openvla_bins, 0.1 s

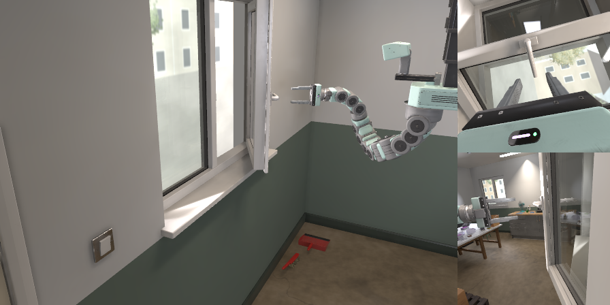R 348 -308 1952, -100 2 -3, -1 -95 -32, 60. Base. Camera 1867, 0 -95 -32

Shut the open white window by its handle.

114 128 127 128 128 128 94 128 128 128
